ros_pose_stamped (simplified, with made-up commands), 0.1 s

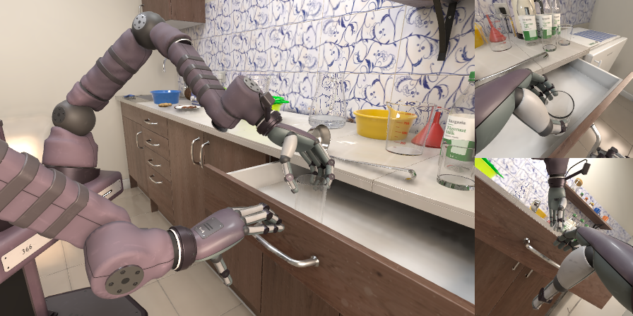R 644 -114 807, 48 48 -73, 52 52 68, 114, tips 15 -24 137, 21 109 141, 4 110 141, -13 110 136, -28 111 118. L 756 -1 905, 24 -51 -83, -91 -42 0, 55, tips 16 -9 140, 21 -80 141, 3 -78 140, -12 -73 136, -27 -75 121. Camera 699 -574 1140, -16 94 -30, 99 17 1
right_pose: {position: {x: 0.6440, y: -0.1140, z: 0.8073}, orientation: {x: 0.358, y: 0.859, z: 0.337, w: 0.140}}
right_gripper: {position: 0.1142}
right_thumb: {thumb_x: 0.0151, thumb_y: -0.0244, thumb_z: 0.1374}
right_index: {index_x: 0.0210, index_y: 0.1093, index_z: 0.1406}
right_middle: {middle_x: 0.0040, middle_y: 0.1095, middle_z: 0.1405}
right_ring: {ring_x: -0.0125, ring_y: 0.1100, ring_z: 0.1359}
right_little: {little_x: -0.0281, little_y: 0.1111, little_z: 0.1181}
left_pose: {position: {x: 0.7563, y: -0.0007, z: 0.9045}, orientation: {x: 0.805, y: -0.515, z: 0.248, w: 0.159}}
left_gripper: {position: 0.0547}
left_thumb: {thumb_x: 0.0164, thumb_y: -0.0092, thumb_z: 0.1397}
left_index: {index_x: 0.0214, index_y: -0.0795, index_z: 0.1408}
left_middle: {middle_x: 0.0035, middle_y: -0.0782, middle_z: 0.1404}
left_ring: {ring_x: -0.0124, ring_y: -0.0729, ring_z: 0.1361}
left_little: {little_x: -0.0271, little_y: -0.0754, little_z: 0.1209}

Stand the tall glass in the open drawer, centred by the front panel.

right_index: {index_x: 0.0211, index_y: 0.1092, index_z: 0.1406}
right_ring: {ring_x: -0.0126, ring_y: 0.1100, ring_z: 0.1359}
left_pose: {position: {x: 0.7540, y: -0.0033, z: 0.9015}, orientation: {x: 0.805, y: -0.515, z: 0.248, w: 0.159}}
left_gripper: {position: 0.0399}
left_thumb: {thumb_x: 0.0187, thumb_y: -0.0422, thumb_z: 0.1328}
left_index: {index_x: 0.0203, index_y: -0.0567, index_z: 0.1357}
left_middle: {middle_x: 0.0045, middle_y: -0.0681, middle_z: 0.1383}
left_ring: {ring_x: -0.0124, ring_y: -0.0728, ring_z: 0.1361}
left_little: {little_x: -0.0271, little_y: -0.0752, little_z: 0.1209}
